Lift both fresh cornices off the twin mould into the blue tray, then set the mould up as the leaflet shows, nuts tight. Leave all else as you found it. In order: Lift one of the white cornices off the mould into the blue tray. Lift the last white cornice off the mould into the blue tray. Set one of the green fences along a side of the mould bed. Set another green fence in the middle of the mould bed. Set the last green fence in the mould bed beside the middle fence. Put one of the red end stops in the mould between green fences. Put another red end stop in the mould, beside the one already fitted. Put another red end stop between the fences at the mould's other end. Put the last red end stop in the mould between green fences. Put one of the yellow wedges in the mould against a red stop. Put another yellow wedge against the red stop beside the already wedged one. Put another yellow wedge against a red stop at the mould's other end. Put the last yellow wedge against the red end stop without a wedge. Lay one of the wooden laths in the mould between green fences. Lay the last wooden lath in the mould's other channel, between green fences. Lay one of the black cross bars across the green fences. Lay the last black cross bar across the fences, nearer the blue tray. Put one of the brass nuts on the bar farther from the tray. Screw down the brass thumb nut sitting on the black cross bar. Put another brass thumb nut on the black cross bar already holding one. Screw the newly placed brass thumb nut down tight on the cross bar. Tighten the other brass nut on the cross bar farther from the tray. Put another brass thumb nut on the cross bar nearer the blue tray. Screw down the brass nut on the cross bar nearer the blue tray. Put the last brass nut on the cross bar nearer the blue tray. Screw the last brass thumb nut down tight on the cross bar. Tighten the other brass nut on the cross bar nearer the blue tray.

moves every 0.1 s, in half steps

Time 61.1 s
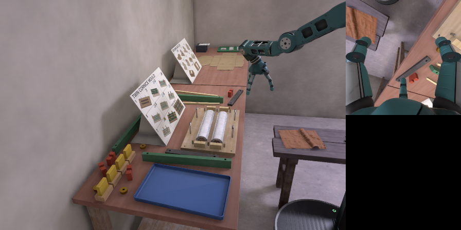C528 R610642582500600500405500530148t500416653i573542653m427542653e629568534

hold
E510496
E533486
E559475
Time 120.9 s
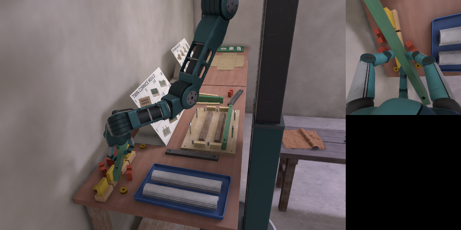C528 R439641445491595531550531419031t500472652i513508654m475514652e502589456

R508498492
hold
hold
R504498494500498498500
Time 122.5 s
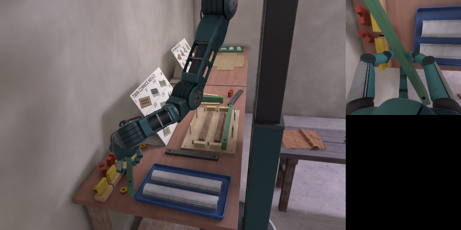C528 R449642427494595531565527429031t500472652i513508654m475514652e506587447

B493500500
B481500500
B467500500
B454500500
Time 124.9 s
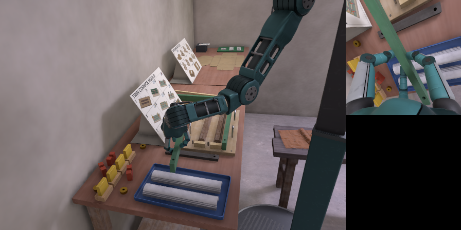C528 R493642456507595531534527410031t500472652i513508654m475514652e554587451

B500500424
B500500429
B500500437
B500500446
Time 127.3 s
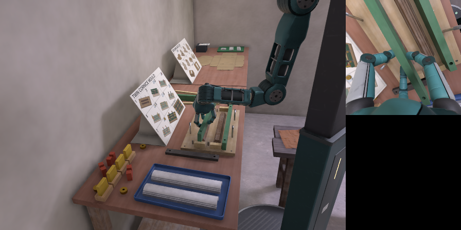C528 R528650509510595529522526406031t500472652i513508654m475514652e591604480

R555532533503492500500
R531524519
R512514508
R501506502
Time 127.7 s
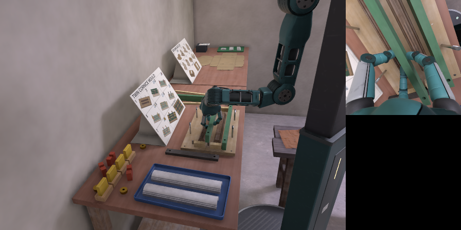C528 R536655513509595530526527407031t500472652i513508654m475514652e601605481

hold
hold
hold
hold
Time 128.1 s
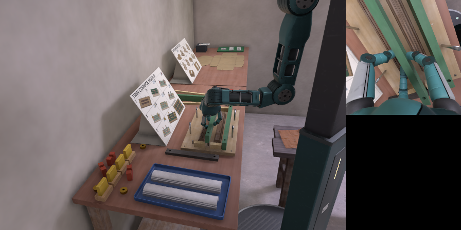C528 R536655513509595530526527407031t500472652i513508654m475514652e601605481

hold
hold
R500500500
R500502500500500497500
R503504500
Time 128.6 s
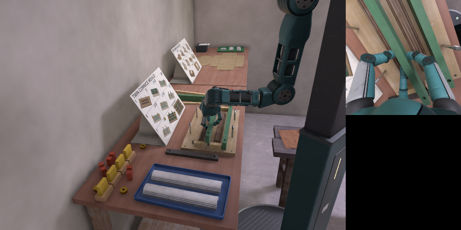C528 R535655513509595531526527407031t500472652i513508654m475514652e601605481

R503508500500500497500
R503512500
R500514500
R500516500
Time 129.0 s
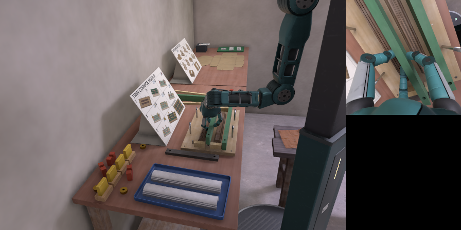C528 R536658513511595530526527407031t500472652i513508654m475514652e600605481

R500520500
R500522500
R500518500
R500510500t500497500i495497497m498501501
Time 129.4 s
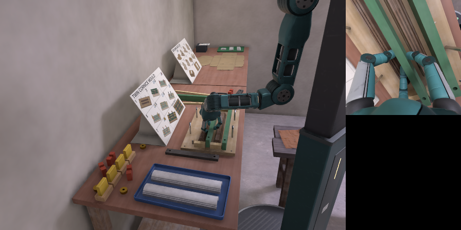C528 R536662514511595530526527407031t500473652i513508654m475514652e600604481

R502504499t500495501i493496495m498501502
Rt500494502i490494494m497502503
Rt500495501i487493492
R500500500t500499501i485491492m501500501
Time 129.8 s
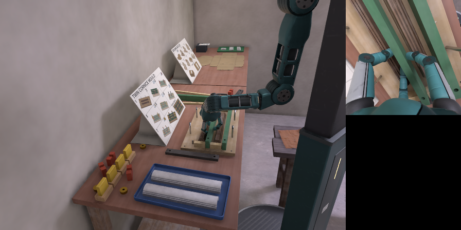C528 R536663513511595531526527407037t500467654i512507653m472516655e600604481

Rt500504499i484491491m504498498
Rt500491500i508505500m494504500
Rt500484499i508505499m489506500
Rt500482498m486508500
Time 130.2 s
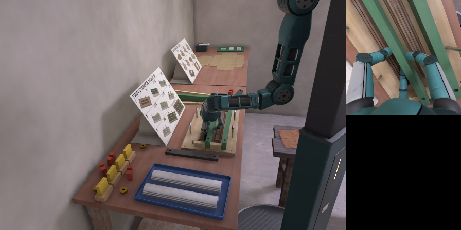C528 R536663513511595531526527407046t500459654i515509652m470517654e600604481

Rt500491499i509505499m484509500
Rt500503500i503501501m483510501
R494502499t500508501i500500501
Ri497498501m489506502
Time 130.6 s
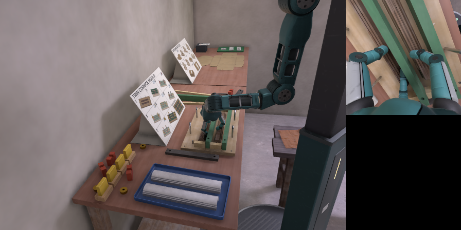C528 R537662514511595531526527407059t500452653i522513652m465520654e600604481

Rm493504502
Rt500502500m496502502
Rm498501503
Rm498501503
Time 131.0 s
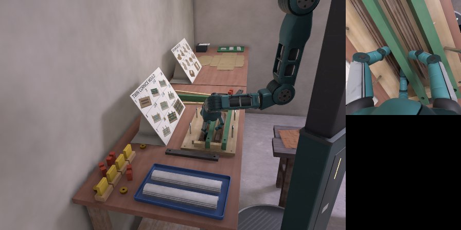C528 R537662513511595530526527407051t500458653i519511652m467519655e600604481

hold
hold
R497500503m494503500
R497494503m492504499
R497482503m491505497
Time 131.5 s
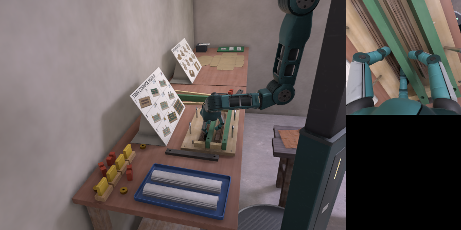C528 R536662513511595530526527407051t500458653i519511652m467519656e600605481

R496468501m492505497
R498460501
R502456499m501499499
R506456501498502501500t500501500m505497500
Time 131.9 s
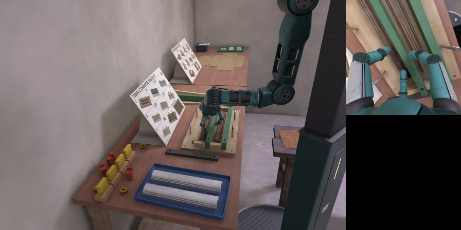C528 R536654513511595530526527407057t500458653i519511652m460523653e600605481

R511460501496502501500
R525468505488506505500
R539476510484510508500t500501499
R553484511478514511500
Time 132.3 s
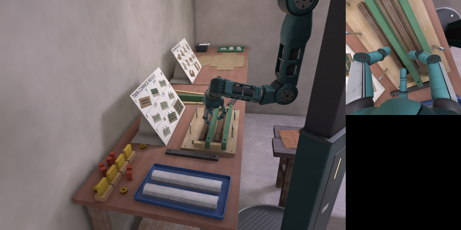C528 R539648514509596525523522405053t500459653i519511652m464521653e605605481

R561492512473516512500
R561496512473516512500m500500499
R554498510476514509500
R536500506484510505500
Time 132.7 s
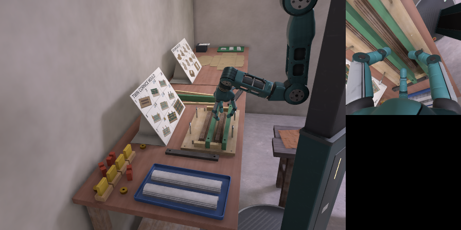C528 R552646516502600504510504401052t500460652i519511652m465520652e615604478

R518500503491504505500
R506500501497502503500
hold
hold
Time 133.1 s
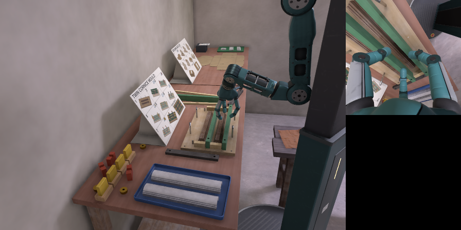C528 R555646516500600500507500400052t500460652i519511652m465520652e617604476

hold
B503500502
B512500507
B526500516
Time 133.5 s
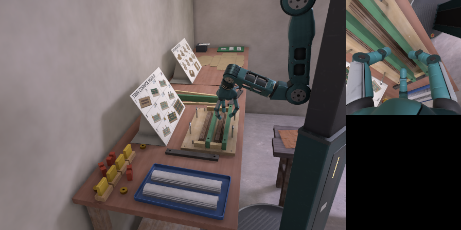C528 R553646517500600500508500400052t500460652i519511652m465520652e616604478

B540501525
B551501532
B558502536
R495502503 B564502539
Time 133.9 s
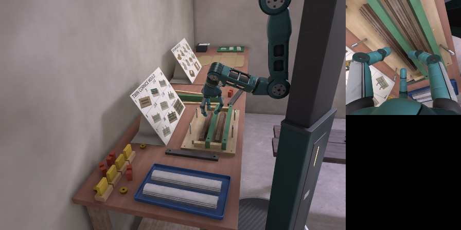C528 R535646529500600500518500402052t500460652i519511652m465520652e603604493

B565503541
B564502539
B559502536
B551502530
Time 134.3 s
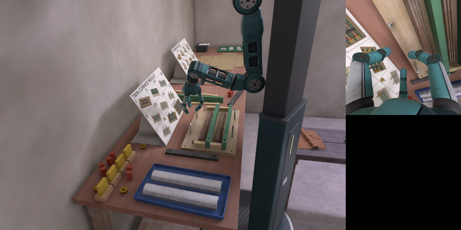C528 R512646539500600500528500404052t500460652i519511652m465520652e583604512

B541501525
B528501516
B514500508
hold
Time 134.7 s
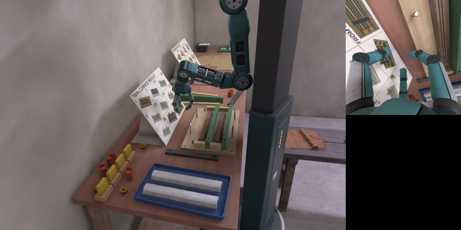C528 R502647543500600500533500405052t500460652i519511652m465520652e572604520

hold
R505498498
hold
hold
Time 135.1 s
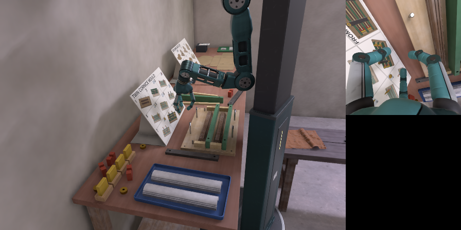C528 R503646542500600500532500405052t500460652i519511652m465520652e573604520

hold
hold
hold
R503500503500504500500t500503500i506504500m503498500
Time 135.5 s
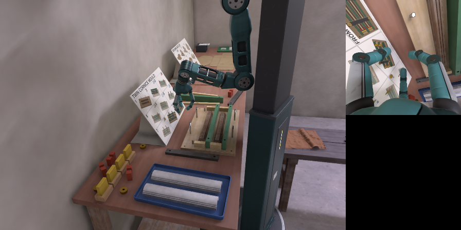C528 R503646543500600500532500405052t500460652i519511652m465520652e573604520

R503500512500508500500t500500501i516509500m501500500
R504502529500516500500
R507502545500526500500t500498500
R512502556500534500500i505503500
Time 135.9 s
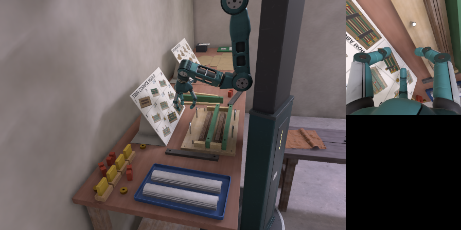C528 R504647548500600500522500402062t500460653i533519652m466520652e571604519

R514500560500538500500
R515502561502538499500
R516504563502540499500
R514504564502540499500
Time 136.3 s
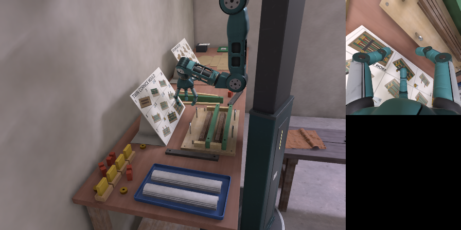C528 R508647562500600500490500400064t500459652i534520652m466520652e566604519

R514504564500538500500
R516506563500538500500
R516506563502538499500
R515506561502540499500
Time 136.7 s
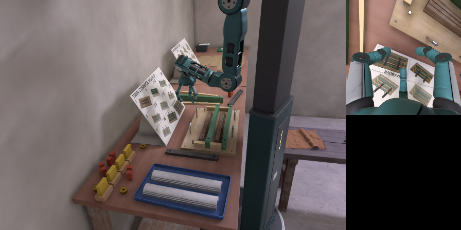C528 R510648574500600499467499406064t500459652i534520652m466520652e559605522

R513506562502540499500
R513508562502538499500
R514510564500538500500
R516512563500540500500
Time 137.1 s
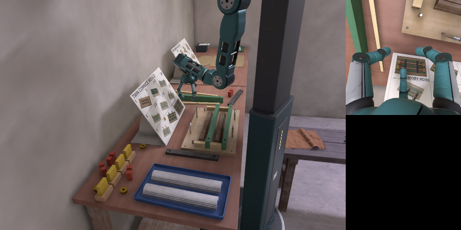C528 R514650588499600500439499421064t500459652i534520652m466520652e551604529

R514512564502540499500
R515512561502538499500
R515512561500538500500
R515514561500538500500
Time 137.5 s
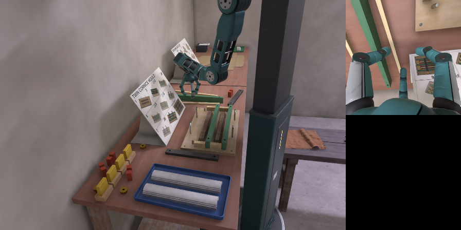C528 R516653600499600500421499438064t500459652i534520652m466520652e545602539

R513514562502538499500
R514514564501538497500
R513514562500538500500
R513514558500536500500
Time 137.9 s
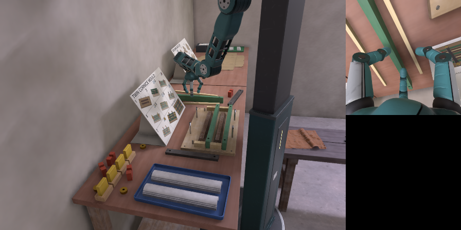C528 R520656614500600500406500465064t500459652i534520652m466520652e540597551

R512514550500532500500
R508510536500522500500
R505504520502512499500
R502500505502506499500
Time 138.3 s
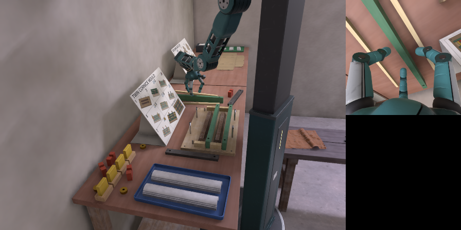C528 R521658621500600500402500478064t500459652i534520652m466520652e537592560

R500500500
hold
hold
hold
R500502500
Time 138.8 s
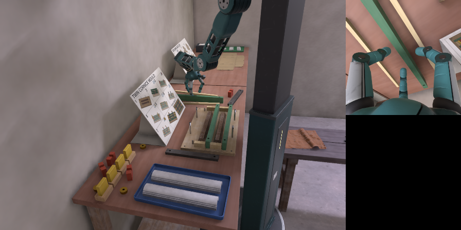C528 R521658621500600500402500480064t500459652i534520652m466520652e537592560

R500508500
R498520501
R498528501
R498534501
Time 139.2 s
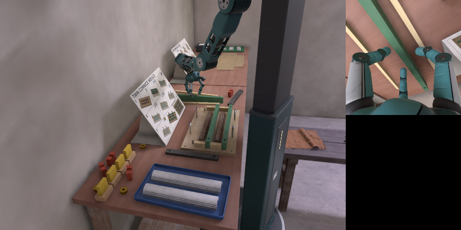C528 R521662621500600500402500479064t500459652i534520652m466520652e536591561

R500534500
R500524500
R500512500
R500504500
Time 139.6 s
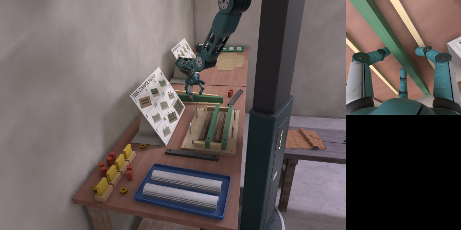C528 R521667621500600500402500479064t500459652i534520652m466520652e535590563

hold
hold
Rt500512500i491495502m509495500
Ri492496503
Ri492495502
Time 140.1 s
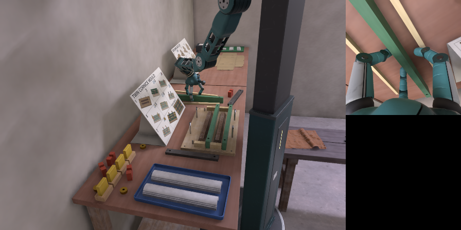C528 R521667621500600500402500479050t500467653i530517654m471517652e535590563

Rt500504500i490494501
Rt500503500i489493499
Rt500503500i488493499
Ri488493497
